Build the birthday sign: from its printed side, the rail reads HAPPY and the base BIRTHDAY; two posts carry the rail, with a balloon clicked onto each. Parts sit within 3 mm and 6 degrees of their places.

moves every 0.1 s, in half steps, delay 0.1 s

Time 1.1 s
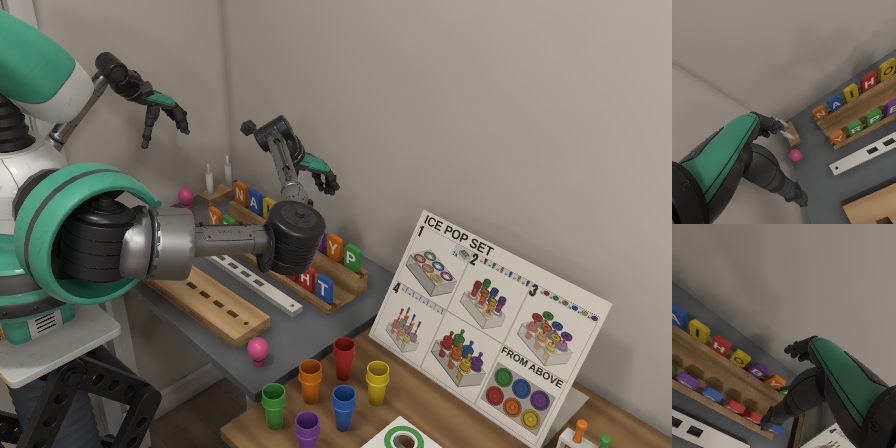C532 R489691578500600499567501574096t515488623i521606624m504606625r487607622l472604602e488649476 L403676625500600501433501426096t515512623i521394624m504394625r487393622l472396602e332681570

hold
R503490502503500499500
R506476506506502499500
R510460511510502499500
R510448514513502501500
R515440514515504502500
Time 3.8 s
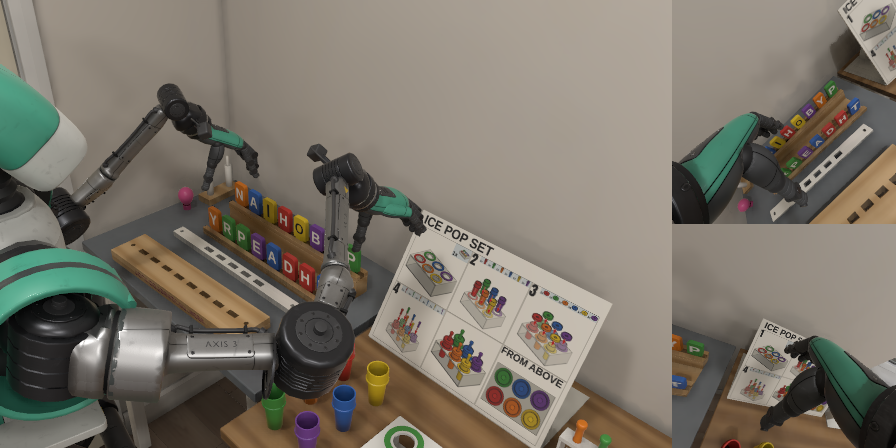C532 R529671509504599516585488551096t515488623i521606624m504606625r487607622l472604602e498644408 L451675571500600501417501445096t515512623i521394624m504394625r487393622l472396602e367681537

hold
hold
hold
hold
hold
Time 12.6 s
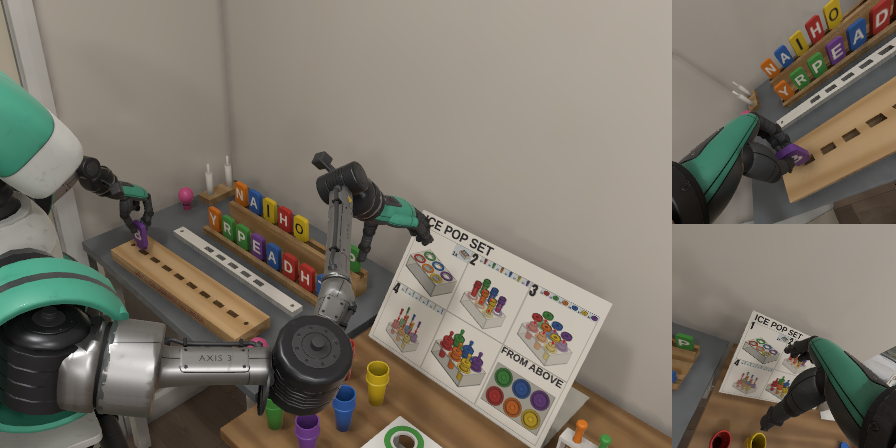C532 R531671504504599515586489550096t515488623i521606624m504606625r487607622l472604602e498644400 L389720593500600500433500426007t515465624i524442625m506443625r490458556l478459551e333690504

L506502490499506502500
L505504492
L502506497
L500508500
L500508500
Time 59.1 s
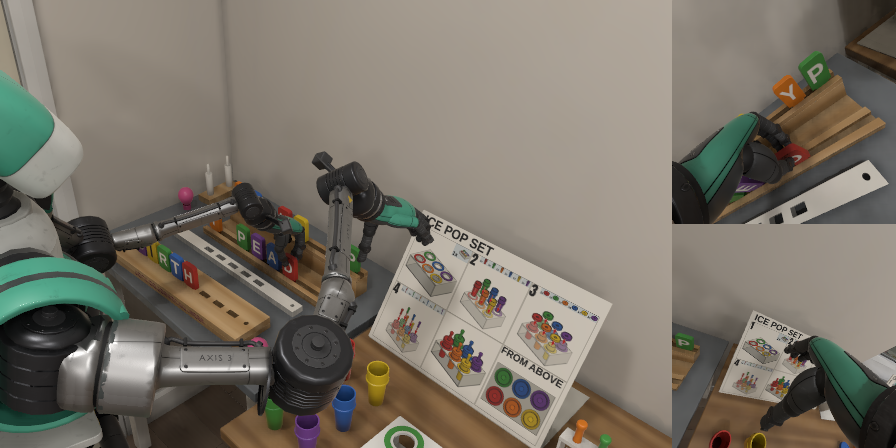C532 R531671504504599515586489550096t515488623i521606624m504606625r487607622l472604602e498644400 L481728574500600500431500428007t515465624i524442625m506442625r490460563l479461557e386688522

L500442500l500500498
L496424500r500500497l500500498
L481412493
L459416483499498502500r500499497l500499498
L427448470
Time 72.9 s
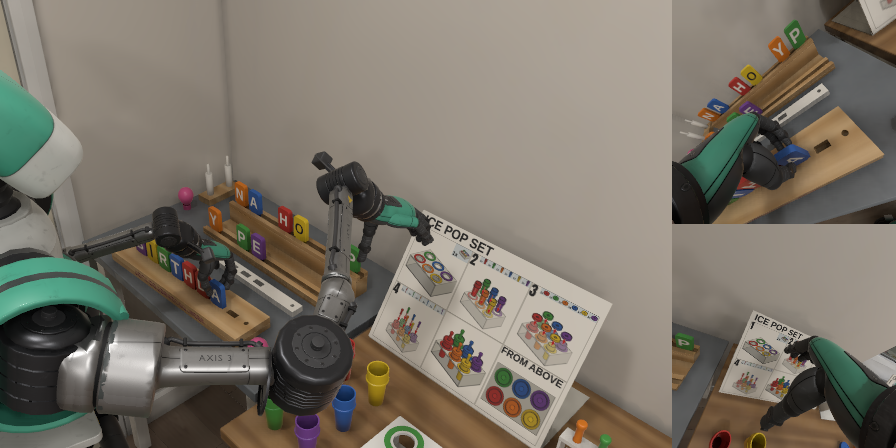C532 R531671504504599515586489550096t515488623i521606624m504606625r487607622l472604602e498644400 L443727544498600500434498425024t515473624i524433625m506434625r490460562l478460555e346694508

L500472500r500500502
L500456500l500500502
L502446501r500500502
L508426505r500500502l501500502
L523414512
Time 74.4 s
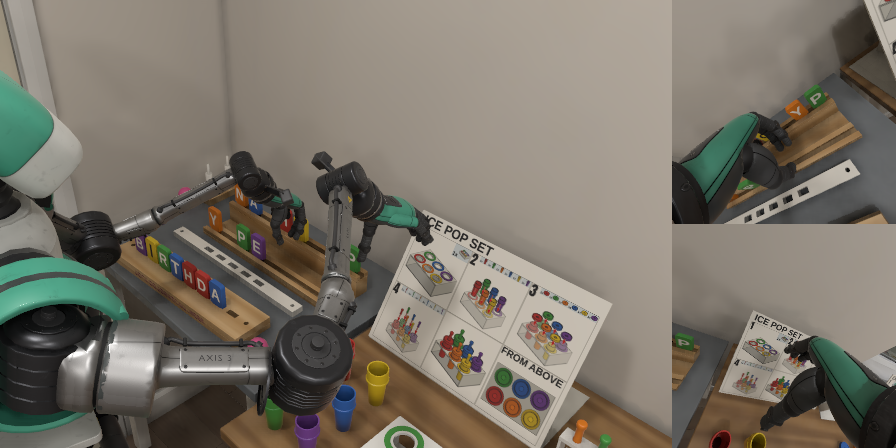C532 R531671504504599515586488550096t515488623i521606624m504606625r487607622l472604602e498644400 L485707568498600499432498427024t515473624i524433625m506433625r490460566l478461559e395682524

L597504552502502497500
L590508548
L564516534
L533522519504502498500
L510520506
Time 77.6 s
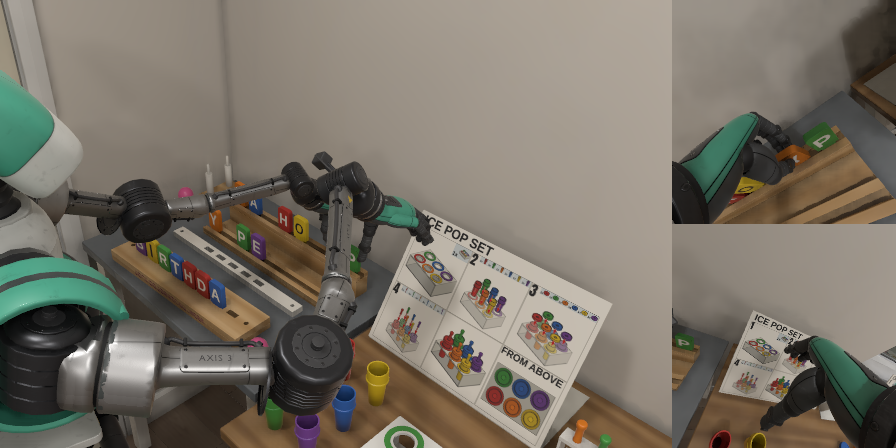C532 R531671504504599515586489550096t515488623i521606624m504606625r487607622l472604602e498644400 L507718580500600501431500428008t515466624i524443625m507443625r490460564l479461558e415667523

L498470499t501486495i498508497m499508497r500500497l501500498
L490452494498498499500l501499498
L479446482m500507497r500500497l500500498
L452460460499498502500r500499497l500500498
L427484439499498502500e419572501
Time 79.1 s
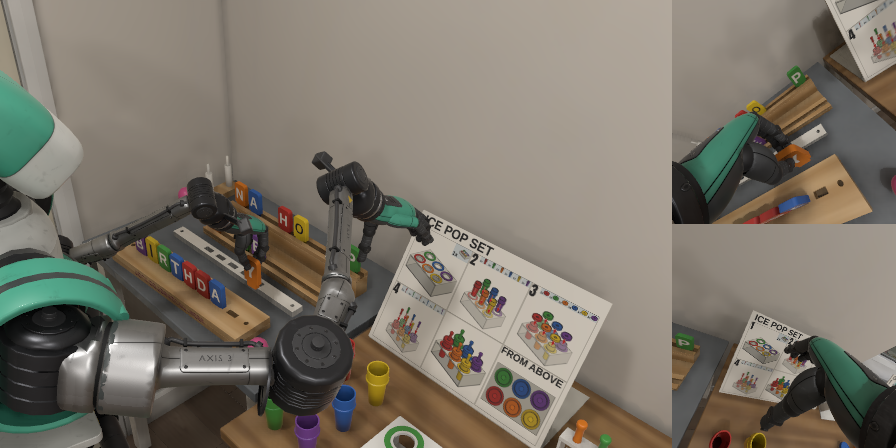C532 R531671504504599515586489550096t515488623i521606624m504606625r487607622l472604602e498644400 L459711541500600500433500425007t515466624i523444625m507444625r490458556l478458551e364695514

L455544467e444502481
L466544476
L478536486499500502500
L490526494
hold
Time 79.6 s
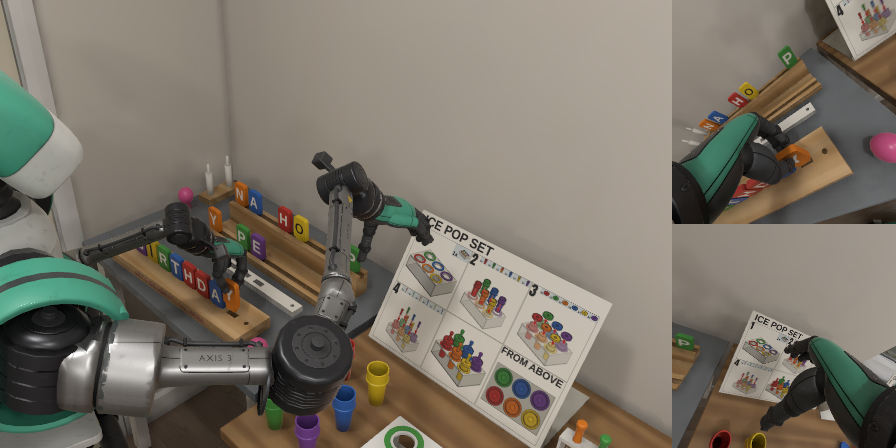C532 R531671504504599515586489550096t515488623i521606624m504606625r487607622l472604602e498644400 L452720535499600499434499425007t515466624i523444625m507444625r490457556l478458551e354696510

hold
L502500501
hold
hold
hold
L499500502501502498500
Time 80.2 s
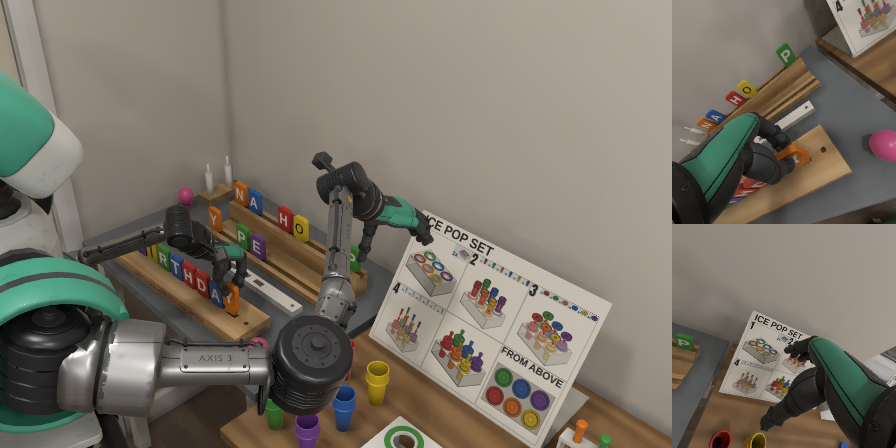C532 R531671504504599515586489550096t515488623i521606624m504606625r487607622l472604602e498644400 L452721535499600499434499425007t515466624i523444625m507444625r490457556l478458551e354696510

L500504504503504499500
L500506504
L499508502
L500508500
L500508500
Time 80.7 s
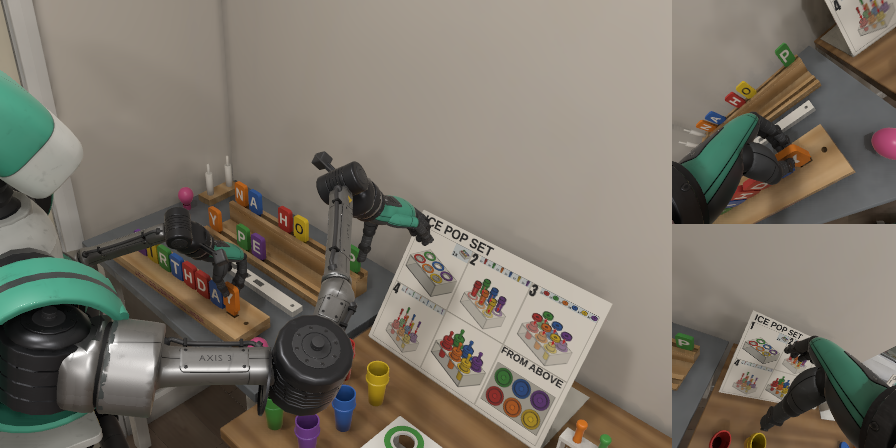C532 R531671504504599515586489550096t515488623i521606624m504606625r487607622l472604602e498644400 L452723536499600501432500426007t515466624i523444625m507444625r490457556l478458551e353695510

L502508501
L501508503
L500508500
L500508500
L500508500
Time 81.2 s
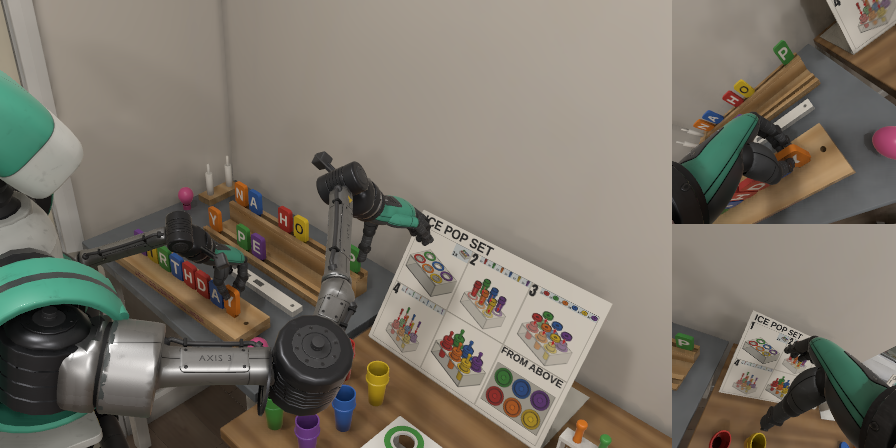C532 R531671504504599515586489550096t515488623i521606624m504606625r487607622l472604602e498644400 L452725536499600500432500426007t515466624i523444625m507444625r490457556l478458551e353696510

L500506500
Lm499507496
Li499507498
hold
hold
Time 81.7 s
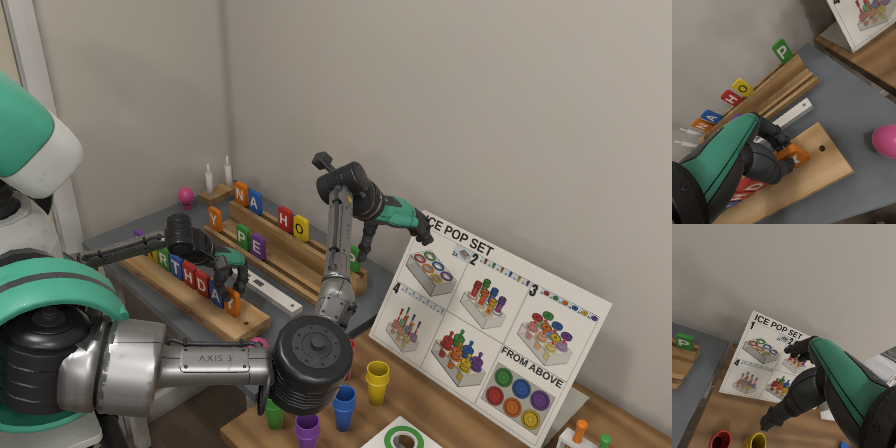C532 R531671504504599515586489550096t515488623i521606624m504606625r487607622l472604602e498644400 L452726536499600500432500426007t515466624i523443626m506444625r490457556l478458551e353696509

L500506500
L500512500t500489497i499505498m500506498
L498510499t500496499i500502499m500502499
Lt500501500i500499500m500499500
Lt500501500i500498500m500498500
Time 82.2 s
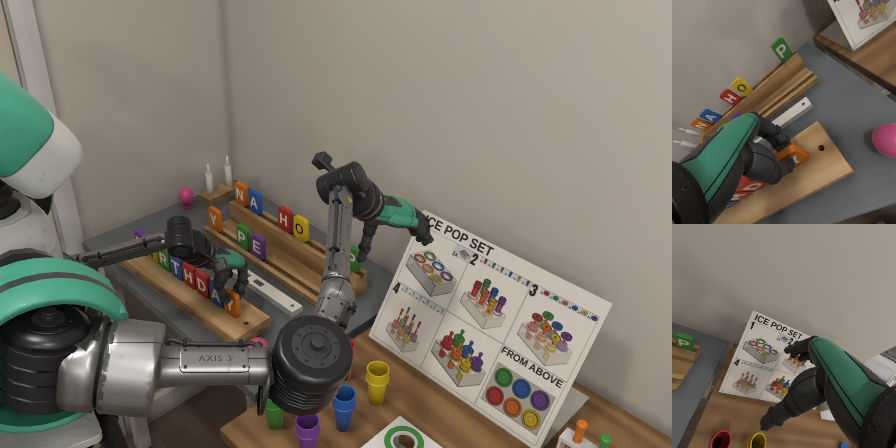C532 R531671504504599516586488550096t515488623i521606624m504606625r487607622l472604602e498644400 L452727536499600501433500426009t515467624i524443626m506443625r490457556l478458551e352696509

Lt500502500i500498500m500498500
Lt500502500i500497500m500498500
L500500500t500505500i500493500m500494500r500501501l500501501
Lt500505500i500492500m500492500r500503503l500501504
Lt501503500r500502506l500501503
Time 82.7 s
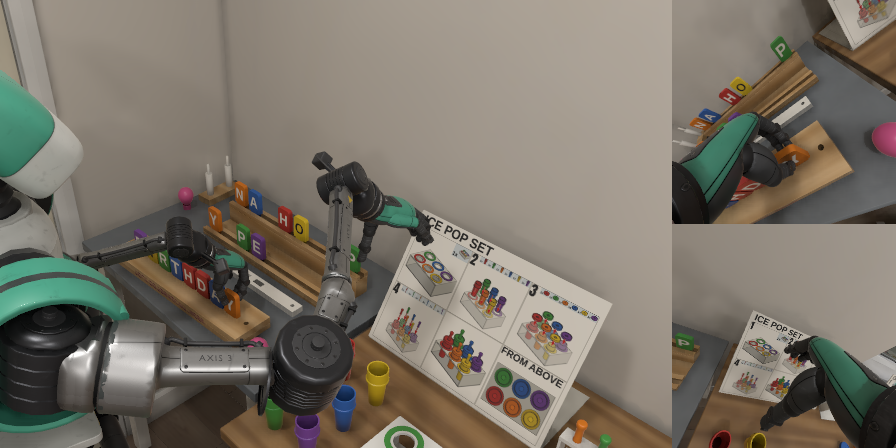C532 R531671504504599515586489550096t515488623i521606624m504606625r487607622l472604602e498644400 L452727536499600501432500426021t514472624i524436625m506436625r490459557l478459553e352696509

Ll501501505
L500496500r500500503l501501504
L500486500r500500502l501501504
L500474500r500500502l500500502
L500460500r500500502
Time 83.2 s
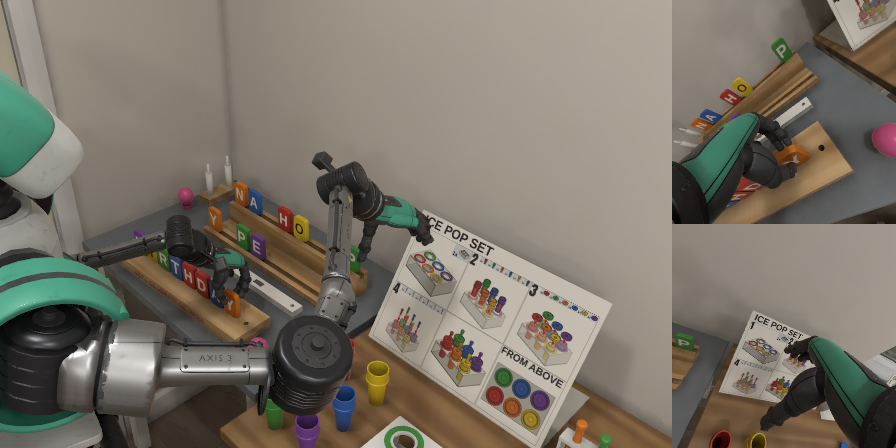C532 R531671504504599515586489550096t515488623i521606624m504606625r487607622l472604602e498644400 L452726536499600501432500426025t515473624i524433626m506433625r490460563l479461558e352696509

L500450500r500500502l500500501
L500430500r500500502
L502414501
L502402501
L500402500
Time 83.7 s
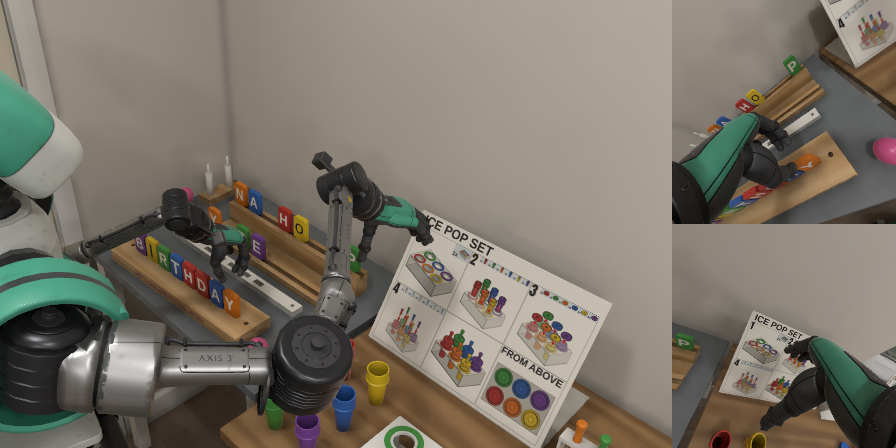C532 R531671504504599515586489550096t515488623i521606624m504606625r487607622l472604602e498644400 L452707536499600501433500426025t515473624i524433626m506433625r490460566l478461560e359695514

L500414500
L500432500e535488527
L500460500
hold
L500498500
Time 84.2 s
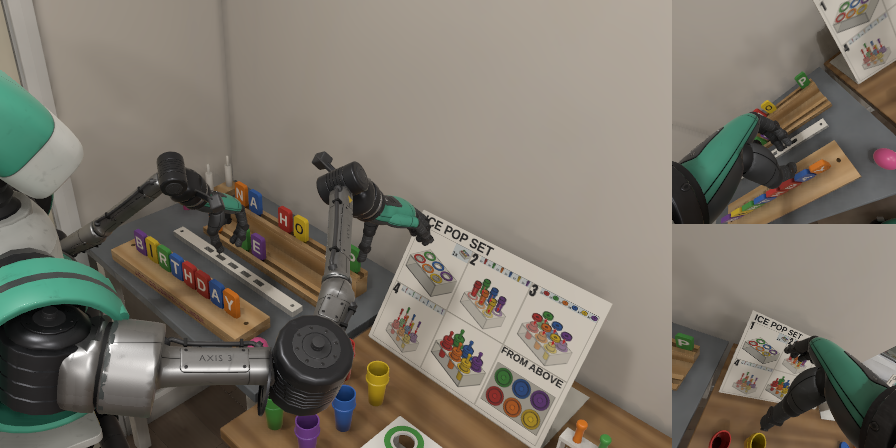C532 R531671504504599515586489550096t515488623i521606624m504606625r487607622l472604602e498644400 L452693536499600501433500426025t515473624i524433626m506433625r490460566l478461560e366693518

hold
hold
B501504495
B503514483
B507528465
B510540448
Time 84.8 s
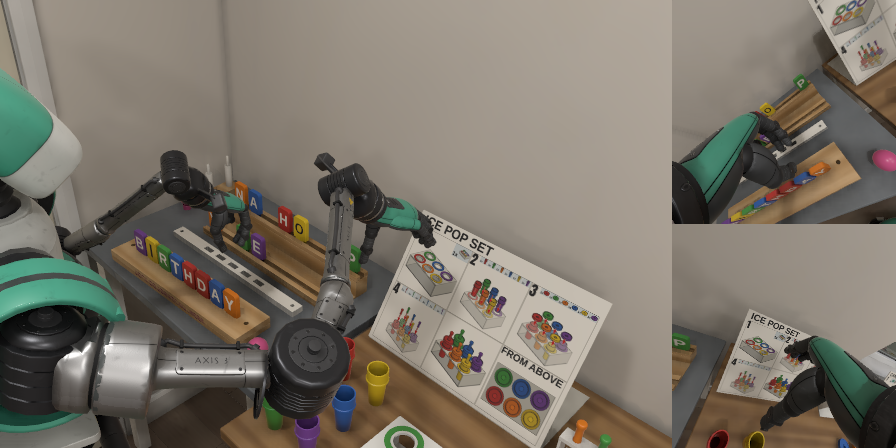C532 R533671501505599516588488546096t515488623i521606624m504606625r487607622l472604602e495644401 L456692537499600501429500429025t515473624i524433626m506433625r490460566l478461560e368693525

B513549437
B515553432
B515552434
B512545441
B509535455
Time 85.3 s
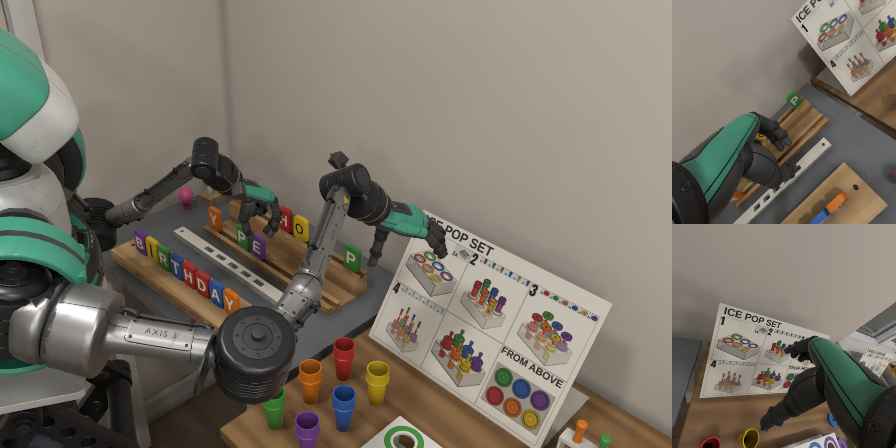C532 R537671497508599514596489527096t515488623i521606624m504606625r487607622l472604602e482644403 L469693547499600501416500445025t515473624i524433626m506433625r490460566l478461560e380693548

B505521473
hold
hold
hold
hold
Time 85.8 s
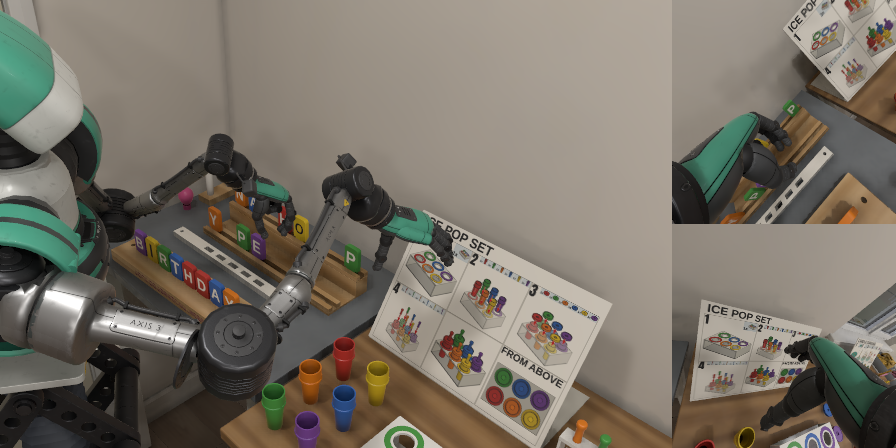C532 R539671493509599514597488521096t515488623i521606624m504606625r487607622l472604602e476644405 L475692548499600501413500451025t515473624i524433626m506433625r490460566l478461560e387693558

hold
hold
hold
hold
hold
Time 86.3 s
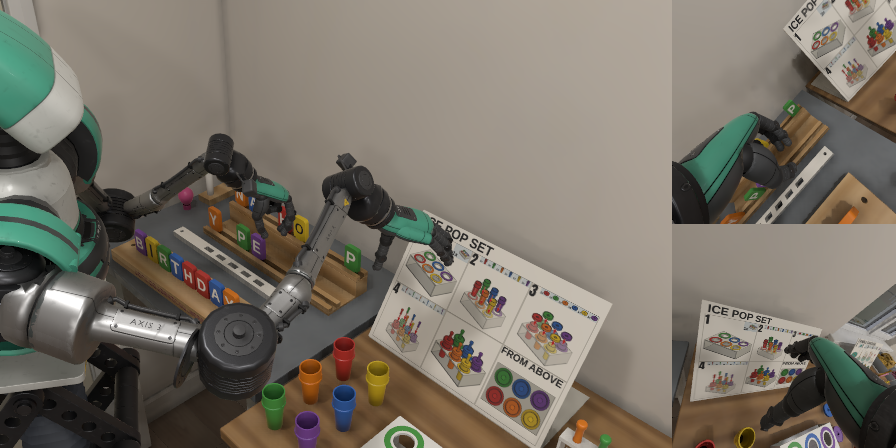C532 R539671494509599513597489521096t515488623i521606624m504606625r487607622l472604602e476644405 L474693549499600501413500451025t515473624i524433626m506433625r490460566l478461560e387693558

hold
L487504527500498500500t500503500i500497500m500497500
L473508557500494500500t500505500i500495500m500495500
L461510584500492500500
L454512599500490500500
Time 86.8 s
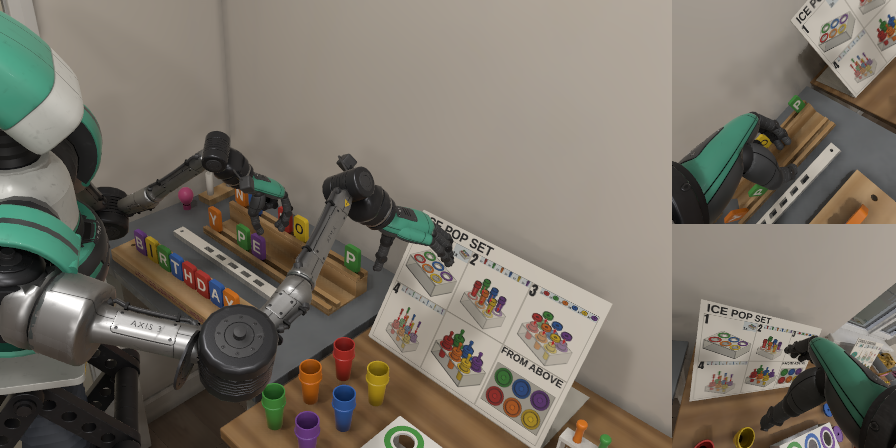C532 R539671494509599513597489521096t515488623i521606624m504606625r487607622l472604602e476644405 L470694558499600501415500448033t515477624i524429626m506429625r490460566l479461560e380692561

L450512608500490500500
L448514612500490500500
L448514612500488500500
L448514612500488500500
L448514612500488500500
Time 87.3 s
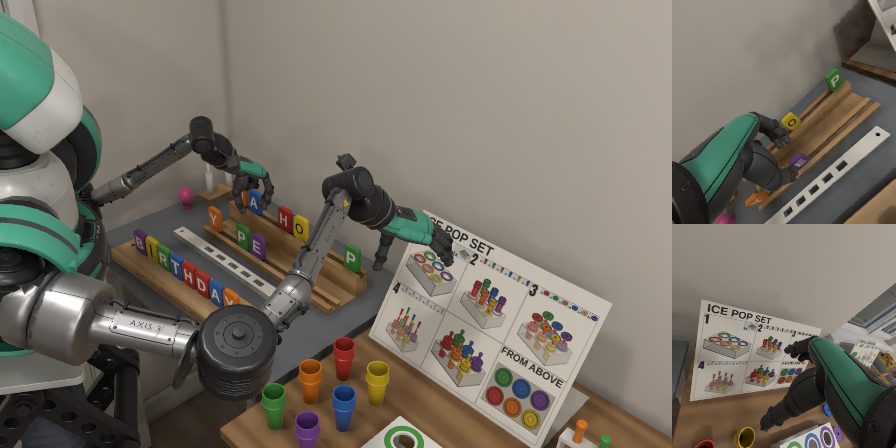C532 R539671494509599513597489521096t515488623i521606624m504606625r487607622l472604602e476644405 L459697583499600500419500441034t515478624i524428626m506428625r490460566l479461560e366690562

L447514613502488501500
L447514613503488499500
L448514612503490499500
L449516610500490500500
L448514612500490500500
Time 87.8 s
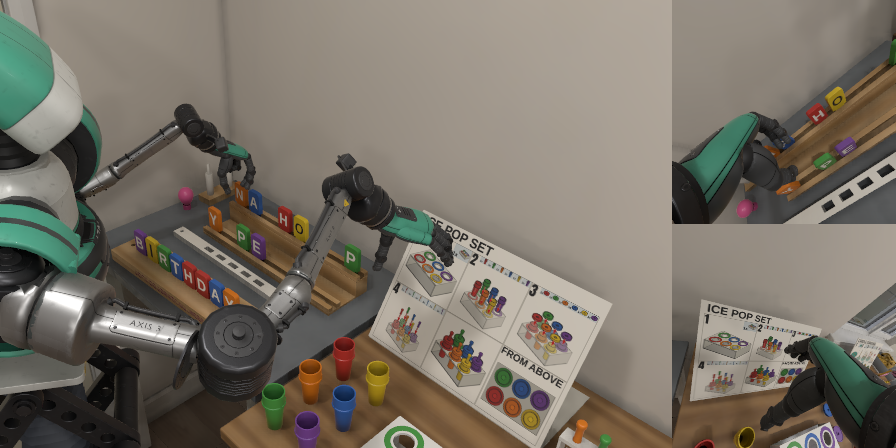C532 R539671494509599513597489521096t515488623i521606624m504606625r487607622l472604602e476644405 L445701614500600500426500433034t515478624i524428626m506428625r490460566l479461560e358687563

L448514612500488500500
L448514612502488501500
L449514610502488501500
L449514610503488499500
L449514610503490499500
